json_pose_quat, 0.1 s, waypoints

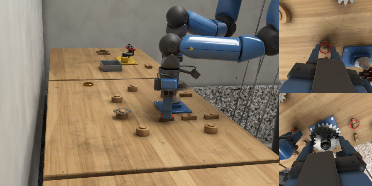R 415 13 108, 0 0 -100, -26 -96 0, 90. L 476 144 29, 0 0 -100, -26 -97 0, 41. Base. Camera 836 1271 430, -22 -94 -27, -97 22 3
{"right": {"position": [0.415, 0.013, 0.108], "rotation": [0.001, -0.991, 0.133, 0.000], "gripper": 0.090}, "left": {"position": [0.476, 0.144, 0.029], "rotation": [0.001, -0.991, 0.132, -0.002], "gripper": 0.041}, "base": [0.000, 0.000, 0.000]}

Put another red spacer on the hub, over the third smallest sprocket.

{"right": {"position": [0.415, 0.014, 0.109]}, "left": {"rotation": [-0.003, -0.991, 0.132, -0.006], "gripper": 0.029}}
